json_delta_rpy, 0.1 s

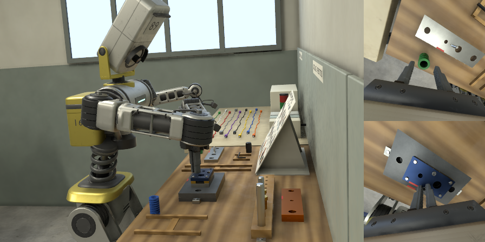R 275 25 74, 0 0 -100, 68 -73 0, 9. L 192 550 81, 0 0 -100, 26 -97 0, 50. Base. Camera 564 -1435 485, -21 96 -16, 98 21 -7

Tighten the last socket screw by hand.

{"right": {"position": {"x": 0.3, "y": 0.4, "z": 0.5}, "rotation": {"roll": 0.1, "pitch": 0.0, "yaw": -12.7}, "grip": 0.00}}
